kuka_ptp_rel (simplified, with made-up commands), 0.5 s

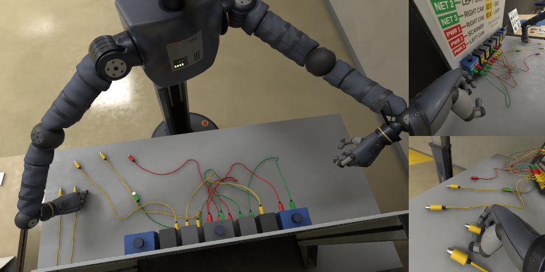R joints 11 62 -31 31 108 -97 -121, 209 -595 -4, -40 10 -91, 24 97 0, 13, tips 18 27 106, 17 67 108, 6 44 75, -10 40 66, -22 39 60. L joints 73 30 -35 34 89 -103 -47, 620 291 297, -41 -25 -88, -52 86 0, 16, tips 17 -25 106, 17 -69 107, 7 -44 74, -10 -40 66, -22 -40 59. Torso joints 853. Base. Camera 665 -243 1108, -35 21 -91, 49 87 1

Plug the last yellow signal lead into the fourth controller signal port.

R: PTP_REL {A1 -0.12, A2 0.12, A3 0.05, A4 0.22, A5 0.10, A6 0.01, A7 0.12}
R: GRIP(3.8)
R: SET_thumb({thumb_x 0.3, thumb_y 4.7, thumb_z -0.3})
R: SET_index({index_x 1.3, index_y -8.7, index_z 0.1})
